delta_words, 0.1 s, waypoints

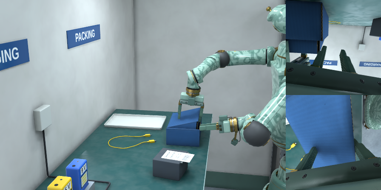R 220 563 1634, -10 99 2, 97 10 -20, 91. L 260 559 1488, -97 15 22, -24 -17 -95, 36. Base. Camera 670, 0 26 97, 100 2 0

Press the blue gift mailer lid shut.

R right 3 down 11 tipright 2 open 19 L left 2 near 32 tipnear 7 cw 1 tipleft 3 B500500500
